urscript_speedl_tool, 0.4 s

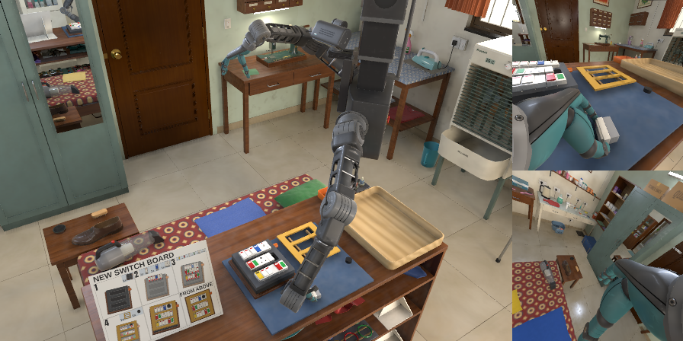R -87 728 1769, 0 100 0, -94 0 33, 96, tips 15 -12 123, 21 106 124, 4 106 125, -13 107 122. L 224 1355 1066, 58 79 19, 32 -1 -95, 27, tips 15 -17 124, 15 -73 125, 6 -44 74, -10 -40 65. Base. Camera 1380, 0 58 82, 100 0 0

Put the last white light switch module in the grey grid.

speedl(in_tool([0.000, 0.000, 0.000, 0.00, 0.00, 0.00]), a=5) # right
rq_move(0) # right
set_thumb([0.000, 0.000, 0.000]) # right
set_index([0.000, 0.000, 0.000]) # right
set_middle([0.000, 0.000, 0.000]) # right
set_ring([0.000, 0.000, 0.000]) # right
speedl(in_tool([0.036, -0.007, -0.059, 0.01, -0.11, 0.01]), a=5) # left
rq_move(227) # left
set_thumb([0.005, -0.034, -0.007]) # left
set_index([0.005, 0.029, -0.009]) # left
set_middle([0.000, 0.000, -0.009]) # left
set_ring([0.000, 0.000, -0.007]) # left
set_base([0.000, 0.000, 0.000])
